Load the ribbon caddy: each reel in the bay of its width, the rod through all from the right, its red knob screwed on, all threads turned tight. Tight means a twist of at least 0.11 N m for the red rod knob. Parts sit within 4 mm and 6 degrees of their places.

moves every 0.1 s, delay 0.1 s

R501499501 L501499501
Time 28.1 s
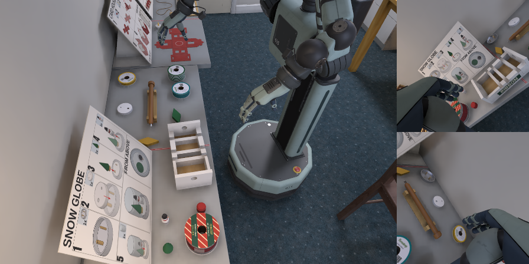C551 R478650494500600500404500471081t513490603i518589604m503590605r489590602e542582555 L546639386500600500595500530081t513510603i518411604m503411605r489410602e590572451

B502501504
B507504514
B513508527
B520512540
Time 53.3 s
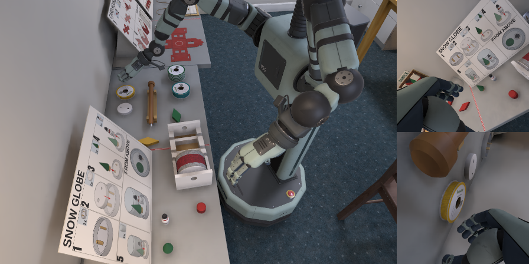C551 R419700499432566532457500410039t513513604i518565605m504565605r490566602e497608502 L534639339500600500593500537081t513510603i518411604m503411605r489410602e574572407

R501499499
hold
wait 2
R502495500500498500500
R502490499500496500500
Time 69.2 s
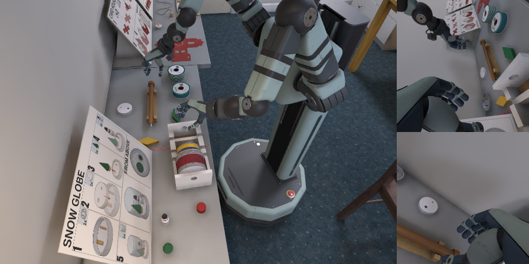C551 R457677479498600491402500521040t512513605i518565606m503565605r490565602e513587521 L493668404441580487550523417039t513486605i518435606m503435605r490434602e559580405

R499503559513511493500 L492511557490524508500e489509494
R502505559513511492500 L493512559491524508500e486511497
R506505555513511492500 L494513560491524508500e483514501
R509505550513510493500 L495513560491523508500e482515504
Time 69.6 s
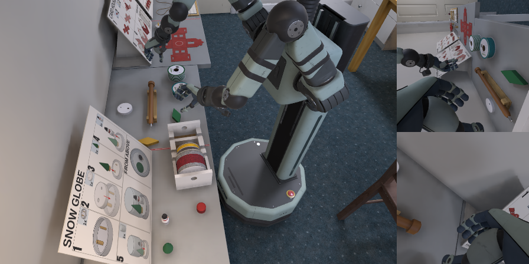C551 R456679506509599510407505537040t512513605i518565606m503565605r490565602e514587526 L488673430429570499514513402039t513486605i518435606m503435605r490434602e555583404

R514505539511509494500 L496514560491521508500e481517502
R516504528509507495500 L498515560492520507500e480521499
R514503516507505497500 L500516559494517506500e479524504
R511501508504503498500 L503518558495513505500e478526507
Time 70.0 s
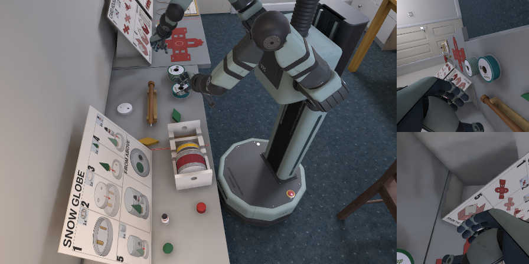C551 R461682524521595523414507550040t512513605i518565606m503565605r490565602e514588526 L484679457423563514481499402039t513486605i518435606m503435605r490434602e547591405

R507500503502502499500 L505520555497508503500e477530508
L507522550e477534508
L510522539e480534505
L510520527e484531502
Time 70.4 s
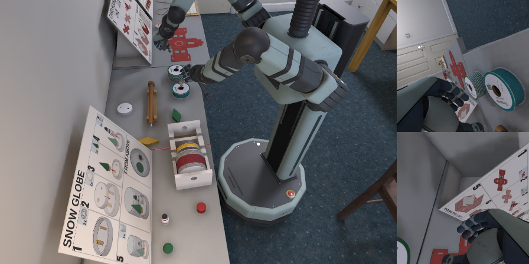C551 R464682527523594526416506553040t512513605i518565606m503565605r490565602e513588525 L485688482423560521469493405039t513486605i518435606m503435605r490434602e537603409

L509515516e489524501
L507510508e493516500
L504505503
hold
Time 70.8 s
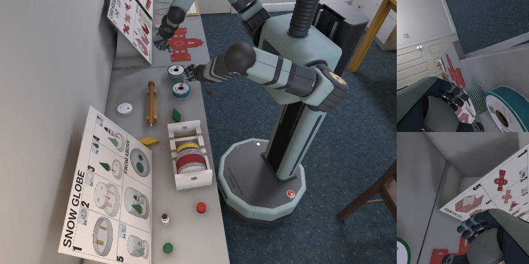C551 R464682526523594526416506553040t512513605i518565606m503565605r490565602e513588525 L488695490423560521469493405039t513486605i518435606m503435605r490434602e532613409

hold
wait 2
L502499499
R502499498 L502499498
L502498498
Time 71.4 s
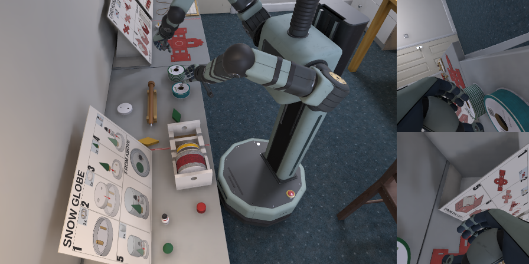C551 R464682526523594526416506553040t512513605i518565606m503565605r490565602e513588525 L489696490423560521469494405039t513486605i518435606m503435605r490434602e532614409

hold
L501499500
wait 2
L500502499e498506497
L499505499e496511494
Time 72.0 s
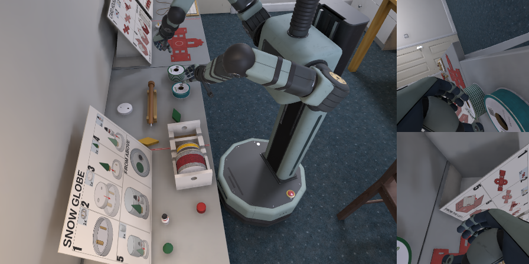C551 R464682526523594526416506553040t512513605i518565606m503565605r490565602e513588524 L489696490423560521469494405039t513486605i518435606m503435605r490434602e532613409

L497509498e494517492
L495512497e494519494
L495513498e495517496
L497512500e495518498
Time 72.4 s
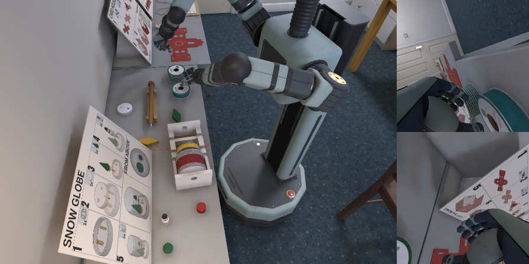C551 R464682526523594526416506553040t512513605i518565606m503565605r490565602e513588524 L487700489423560521469494405039t513486605i518435606m503435605r490434602e530619406

L498510501501500501500e496516497
L499508500e497514497
L499505499e498509498
L500502500e499505500
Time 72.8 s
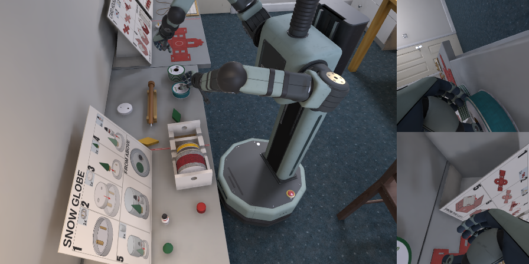C551 R464682526523594526416506553040t512513605i518565606m503565605r490565602e513588524 L485705490423560521469494405039t513486605i518435606m503435605r490434602e528626405

Le500502499
L501500500
hold
hold
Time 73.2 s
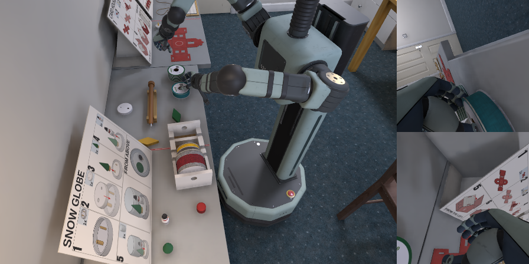C551 R464682526523594526416506553040t512513605i518565606m503565605r490565602e513588524 L485705490423560521469494405039t512487605i518435606m503435605r490434602e528627405

Lt501498500i500502500m500502500r500502500
Lt500495500i500506500m500505500r500505500
L501499499499500500500t500494500m500508500r500505500
Li500506500m500505500r500505500
Lt500496500i500506500m500505500r500505500
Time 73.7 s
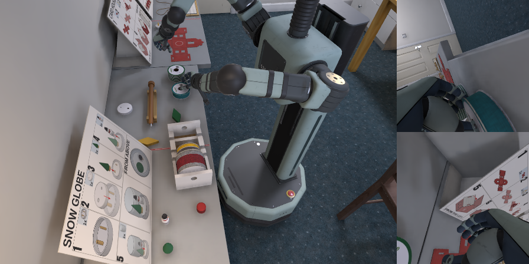C551 R464682526523594526416506553040t512513605i518565606m503565605r490565602e513588524 L485705490423560521469493405029t512482605i518440606m503441605r490439602e528627405

Lt500495500i500502500m500504500r500505500
Lt501496499i500502499m500501500r500506500
Lt501492498i500504498m500500499
Lt501492498i500505499m500501499
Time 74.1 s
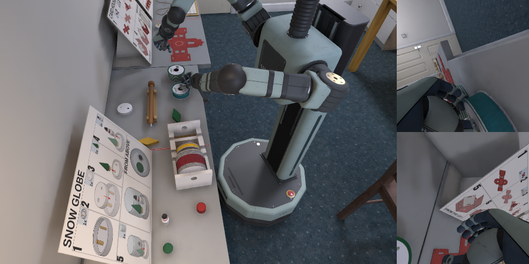C551 R464682526523594526416506553040t512513605i518565606m503565605r490565602e513588524 L485705490423560521469493405026t513481605i518442606m503443606r490446602e528627405

hold
R501499499 Lt500492498i500507499m500503499r500502500
R502501496 L502496500
R504504491 L501492498
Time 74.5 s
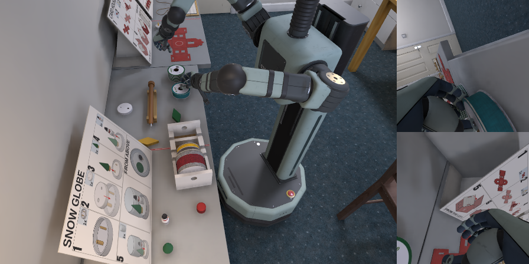C551 R464682526523594526416506553040t512513605i518565606m503565605r490565602e513588524 L485705490423560521469493405024t512479604i518442606m503443605r490448602e528627405

R505508484 L501489491
R506512477 L501488482501500500500
R508517473 L501485471502499499500t501494499m500501500
R509519474 L501481463503496497500
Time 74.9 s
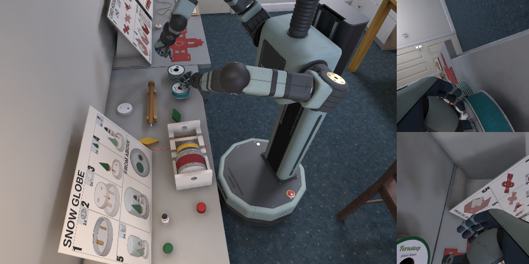C551 R466687518523594526415506553040t512513605i518565606m503565605r490565602e511589519 L485701484423560521469494405024t512479604i518442606m503444605r490449602e529623401

R508516484 L501476459506490494500
R507512495499500500500 L501472457510485490500e517486455
R505506501 L501471458513482487500
R502501501 L500472460513481487500
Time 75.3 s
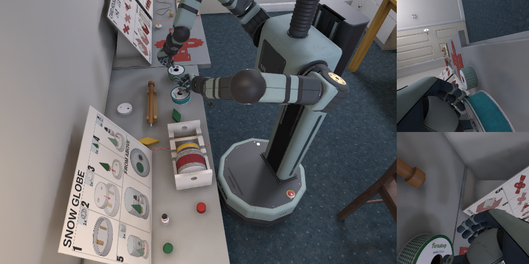C551 R468694513524594525416507553040t512513605i518565606m503565605r490565602e506593513 L485689464428568515490511401024t512480604i518442606m503444605r490449602e538614380

L500473462513482487500
L500474464514482486500
L500476466514482486500
L499478467513482486500
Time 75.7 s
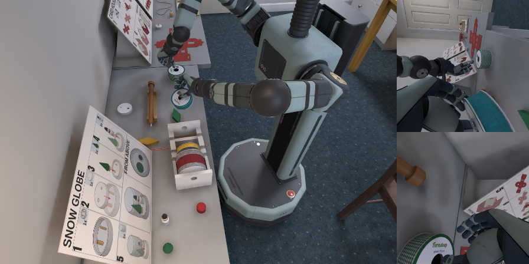C551 R468694513524594525416507553040t512513605i518565606m503565605r490565602e506593513 L485679449438577512517529406024t512480604i518442606m503444605r490449602e546610369

L499479468514482486500e524496477
L500481469514483486500e524498478
L500483470514483486500e523498481
L499484471515483486500
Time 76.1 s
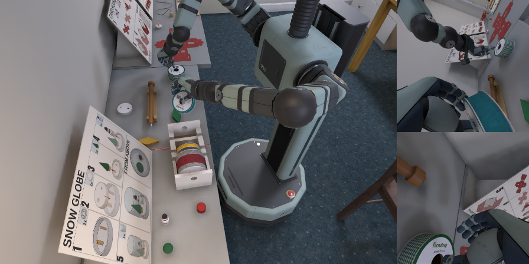C551 R468694513524594525416507553040t512513605i518565606m503565605r490565602e506593513 L486671436452586515548540422024t512480604i518442606m503444605r490449602e557607359

L500487472515483486500
L500489473515483486500
L500492474515484486500
L499495474515484486500
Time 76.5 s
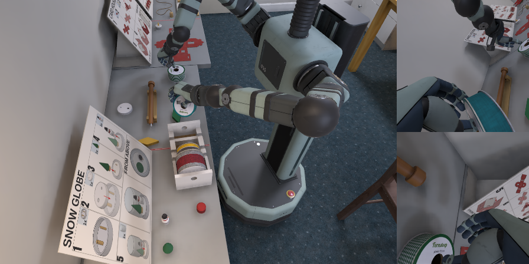C551 R468694513524594525416507553040t512513605i518565606m503565605r490565602e506593513 L486666424465590525574543448024t512480604i518442606m503444605r490449602e567607353

L499498475516484486500
L500502477516485486500
L500509478516485486500
L500514480517485486500
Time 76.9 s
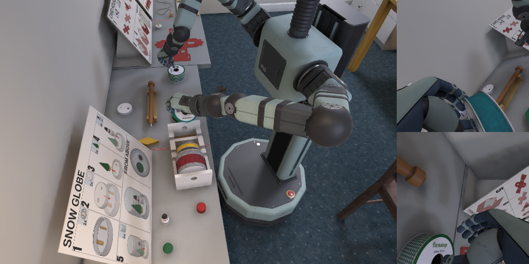C551 R468694513523594525416507553040t512513605i518565606m503565605r490565602e506593513 L486666413477588541591535477024t512480604i518442606m503444605r490449602e573609348

L500522482516485487500
L500529486515487488500
L500531491512490491500
L501530495509493493500
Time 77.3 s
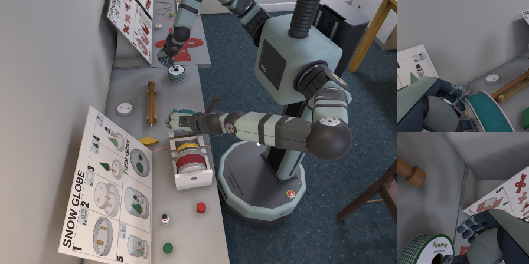C551 R468694513523594526416507553040t512513605i518565606m503565605r490565602e506593513 L486678406483580558598518505024t512480604i518442606m503444605r490449602e574618344

L501522498505495496500
L501513500503497498500
L501506500e497509499
hold
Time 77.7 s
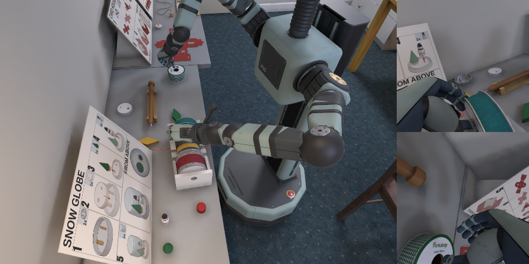C551 R468694513523594526416507553040t512513605i518565606m503565605r490565602e506593513 L486685406483577562599513511024t512480604i518442606m503444605r490449602e572622343

hold
L501499501
Lt502493499i499506498
hold
R501500501 L501499501
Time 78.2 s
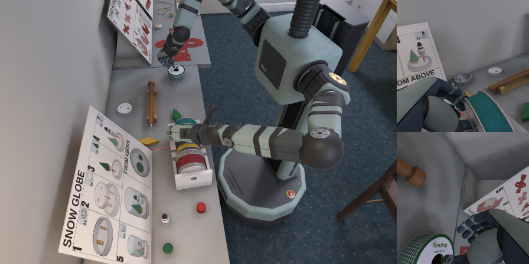C551 R468694513523594525416507553040t512513605i518565606m503565605r490565602e506593513 L486686406483577562599513511024t512480604i518442606m503444605r490449602e572623343

R500500502 L501499502
hold
hold
hold
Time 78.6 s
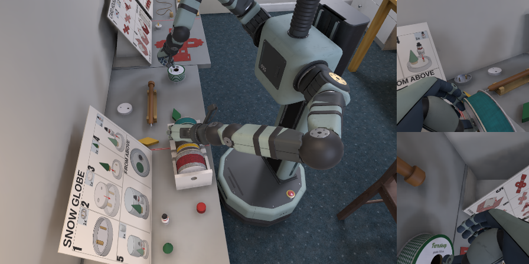C551 R468694513523594526416507553040t512513605i518565606m503565605r490565602e506593513 L486685406483577562599513511024t513480604i518442605m503444605r490449602e572623343

L501500501500500502500
L501500503499499504500
L501501504498498506500
L500502506498497508500
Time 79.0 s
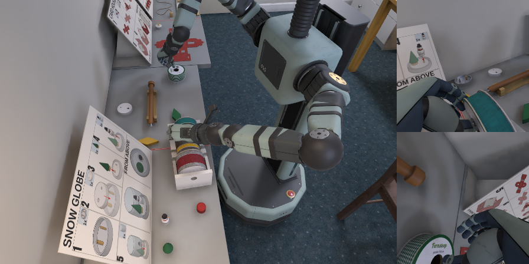C551 R468694513523594526416507553040t512513605i518565606m503565605r490565602e506593513 L485686406481577561598516512024t513480604i518442605m503444605r490449602e572624343

L500502506498497509500
L501502506498498509500
L501501504498499506500
L501500502499499504500
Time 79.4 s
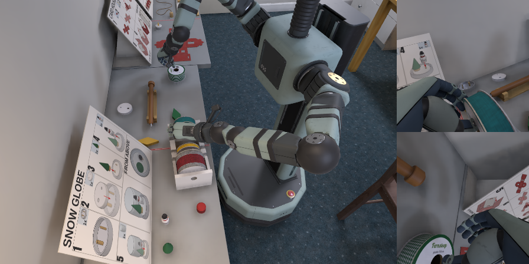C551 R468694513524594525416507553040t512513605i518565606m503565605r490565602e506593513 L485687409468575557595529514024t513480604i518442605m503444605r490449602e571628342

L500499501
L501500501
hold
hold
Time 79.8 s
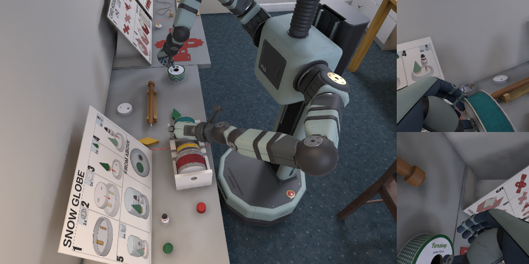C551 R468694513523594526416507553040t512513605i518565606m503565605r490565602e506593513 L485687409466575557594532515024t513480604i518442605m503444605r490449602e571629342

hold
L501500501t500493498i499506499
L500502501
L500503501
L501503500
L501504500
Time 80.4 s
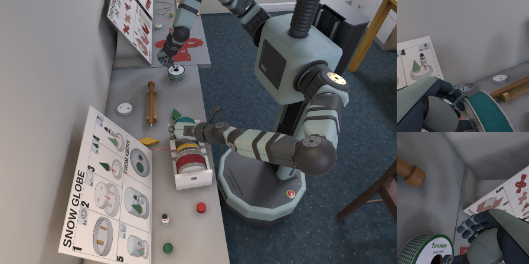C551 R468694513523594526416507553040t512513605i518565606m503565605r490565602e506593513 L485688410466575557594532515024t512480604i517442605m503444605r490449602e570629342

L501505500
L501505501
L501505501499500499500
L501505501498500499500
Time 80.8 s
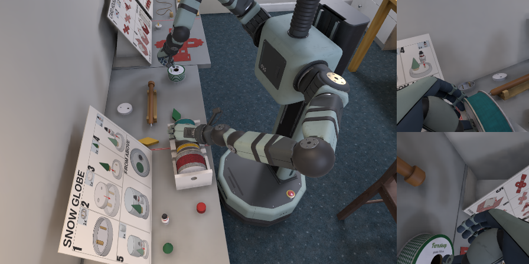C551 R468694513523594526416507553040t512513605i518565606m503565605r490565602e506593513 L485690409466575557594532515024t512480604i517442605m503444605r490449602e570631342

L501504501498500500500
L501504501498500500500
L501504501
hold
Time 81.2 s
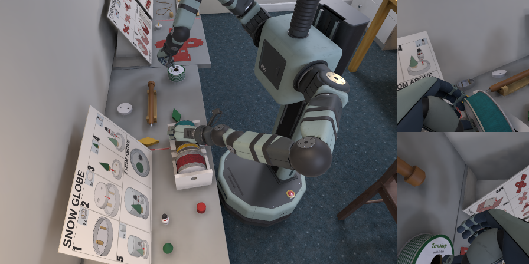C551 R468694513523594526416507553040t512513605i518565606m503565605r490565602e506593513 L485693410466577554594531514024t512480604i517442605m503444605r490449602e568631343

hold
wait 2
Lt500495499i500505499
Lt500498500i500502500
Lt500501500i500499500m500499500
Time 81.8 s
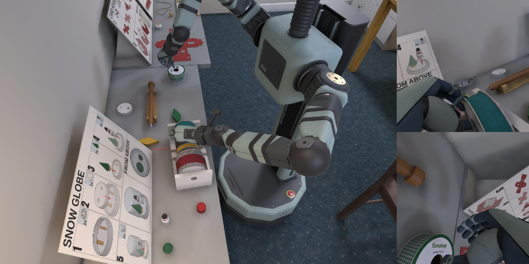C551 R468694513523594526416507553040t512513605i518565606m503565605r490565602e506593513 L485693410467577554594531514024t512480604i517442606m503444605r490449602e568631343

Lr500499500
Lt500501500i500499500m500498500r500498500
Li500499500r500498500
Lt500503500i500497500m500497500r500496500
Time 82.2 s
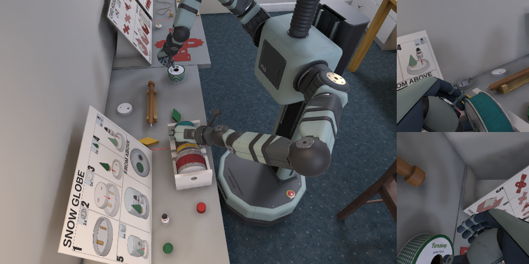C551 R468694513523594526416507553040t512513605i518565606m503565605r490565602e506593513 L485693410467577554594531514027t512482604i517441606m503443605r490448602e568631343

Lt500505500i500495500m500494500r500493500
L501499499r500491500
L501499497t501502500m500496500r500491500
L502498495
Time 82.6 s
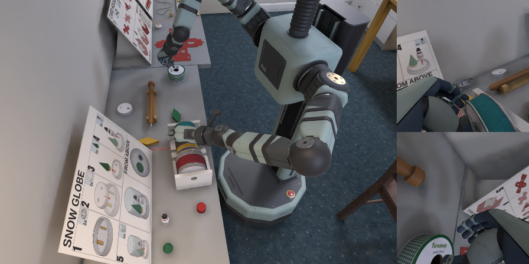C551 R468694513524594525416507553040t512513605i518565606m503565605r490565602e506593513 L485693409467577554594531514037t512486604i517436606m503437605r490439602e569631343

L503497493
L503497493
L503497493
hold
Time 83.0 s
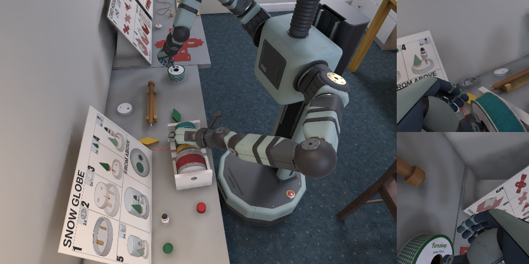C551 R468694513523594526416507553040t512513605i518565606m503565605r490565602e506593513 L485692406466577554594531514038t512486604i517436606m503436605r490435602e571631342

hold
hold
R503503501
R505506501
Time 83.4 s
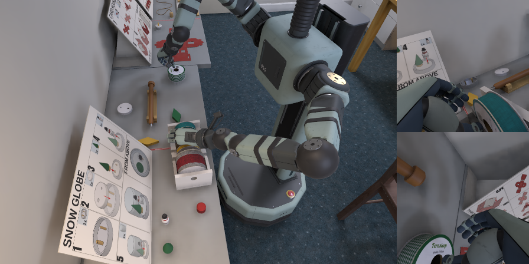C551 R468694513523594525416507553040t512513605i518565606m503565605r490565602e506593513 L486692406467577554594531514038t512486604i517436606m503436605r490435602e572630341

R506510503
R506513504
R505513504
R504511503501500500500
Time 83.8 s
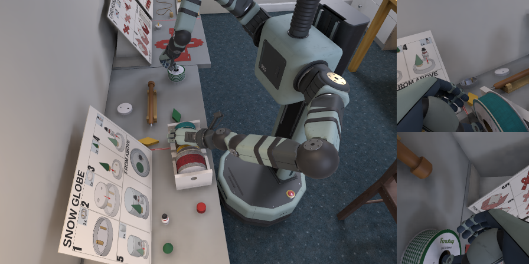C551 R470700514524594526415507553040t512513605i518565606m503565605r490565602e504596513 L486692406467577554594531514038t512486604i517436606m503436605r490435602e572630341

R503507502
R502504502
hold
hold
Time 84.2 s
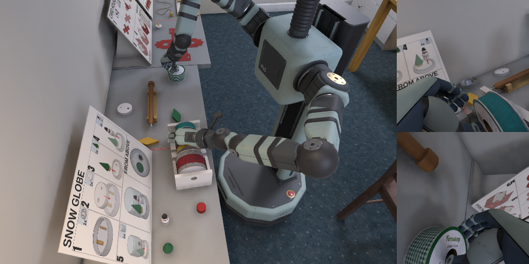C551 R471702515524594526416506553039t512513605i518565606m503565605r490565602e502598512 L486692406467577554594531514038t512486604i517436606m503436605r490435602e572630341

hold
Rt500504500i500496500m500496500r500496500 L501499500
Rt500506500i500494500m500493500r500495500
Ri500494500m500495500r500494500
Rt500505500i500494500m500495500r500494500
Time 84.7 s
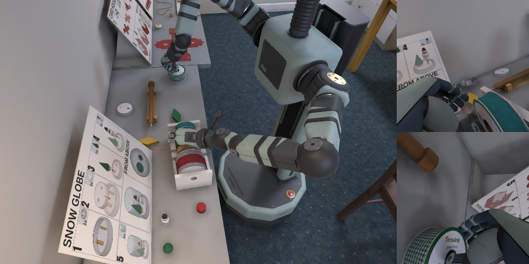C551 R471702515524594526416506553029t513518605i518560606m503560605r490561602e502598512 L486692406467577554594531514038t512486604i517436606m503436605r490435602e572630341

Rt500505500i500495500m500495500r500495500
Rt500501500i500498500m500498500r500496500
Rt500505499i500496499r500495500
Rt501510497i499494498m500499499
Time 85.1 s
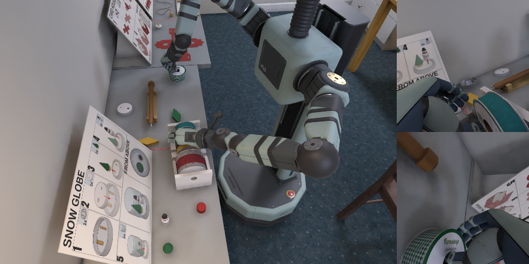C551 R471702515524594526416506553026t512519605i518558606m503557606r490555602e502598512 L486692406467577554594531514038t512486604i517436606m503436605r490435602e572630341

Rt501513497i499493498m500498499
hold
R501499500i500491498m500496499r500498500 Lt500501500i500498499m500498500r500499500
R501495500 L502497500498501500500t500505500i500495499m500495500r500495500
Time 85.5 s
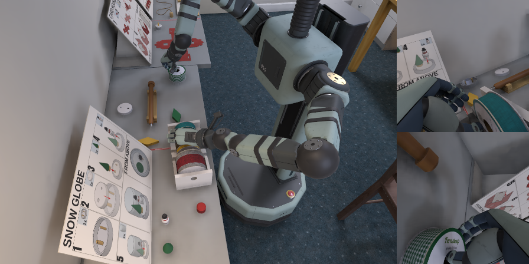C551 R471702515524594526416506553025t513521604i517558606m503558605r490552603e502598512 L486692405467577554594531514038t512486604i517436606m503436605r490435602e572630341

R500492499 L502495500497502501500t500507500i500493500m500492500r500493500
R497490493498499500500 L504490500495505501500r500494500
R494490484496499500500 L505487500492508502500
R490490473493498501500 L505482499489511503500i500499500
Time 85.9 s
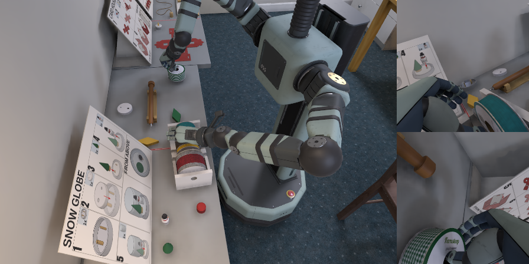C551 R469698511523594524415508552024t513520605i518557606m503557605r489551603e504595512 L487688405469581550594533504052t512493604i517429605m503428605r490428602e574627341

R488490464490496501500 L506479499487513503500
R488487455487495502500 L507476499485516503500
R489484449484495502500 L508474499483519504500
R491482446482494502500 L508474499482520505500e508480504
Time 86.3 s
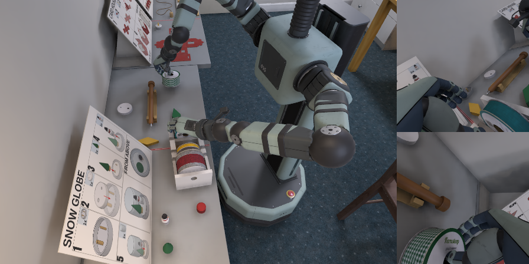C551 R465694495520597510412513546024t513520605i518557606m503557605r489551603e506593511 L489680404475588540591536479053t512493604i517428605m503428605r490428602e577620342

R494482445481493502500 L508474500482520505500
R496481444480493502500 L508475500483520505500
R498481444479494502500e498504509 L508476500483521505500
R501482444477494502500e496507510 L507478500483521505500
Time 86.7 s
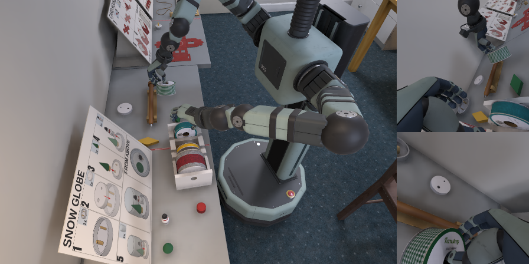C551 R462686469518597484408522531024t513520605i518557606m503557605r489551603e508591513 L493669403477595523577532444053t512493604i517428605m503428605r490428602e580611344

R503482444477493502500e495507508 L507479500483521505500
R506482444476493502500 L507481500483521505500
R508484445475493502500 L507484500484521505500
R511486446474493502500 L506487500485521505500
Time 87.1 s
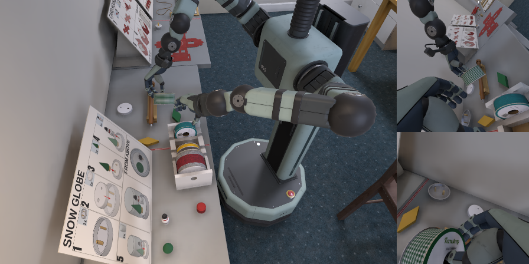C551 R464677440519584450404528510024t513520605i518557606m503557605r489551603e505595517 L496660402474596504548517414053t512493604i517428605m503428605r490428602e581600350

R514488446474494501500 L505490500486520505500
R517491449473494501500 L504495500489516504500
R520494452473494501500 L503499500492512503500
R524499459475494501500 L502501501494509502500
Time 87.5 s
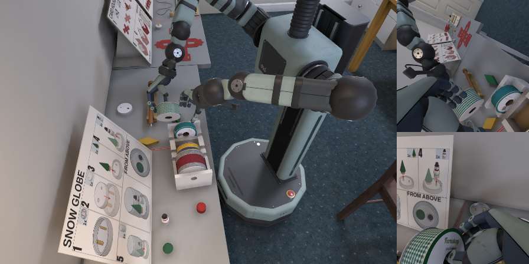C551 R470673419524563426404527492024t513520605i518557606m503557605r489551603e500601517 L497658402468595495527504404053t512493604i517428605m503428605r490428602e580596354

R527505466477495501500 L502501501496506501500
R527510477480496501500
R526512487484497500500 L501500501
R520510495490498500500
